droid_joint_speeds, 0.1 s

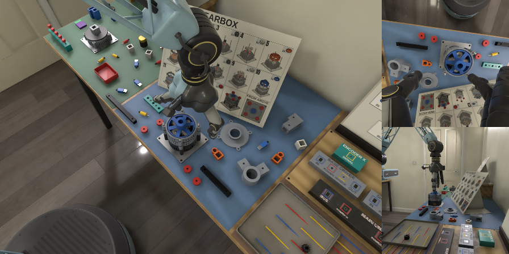R joints 21 36 -9 104 10 41 -118, 645 -302 154, 1 2 -100, 13 99 2, 109, tips 0 -67 176, 30 122 159, 0 65 178, -30 123 159. Torso joints 535. Camera 331 -525 746, 41 31 -86, 58 -82 -2

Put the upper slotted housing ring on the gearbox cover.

[-0.21, -0.09, -0.07, 0.22, -0.03, -0.14, 0.33, 0.29, 0.000, 0.000, 0.000, 0.000, 0.000, 0.000, 0.000, 0.000, 0.000, 0.000, 0.000, 0.000, 0.000]
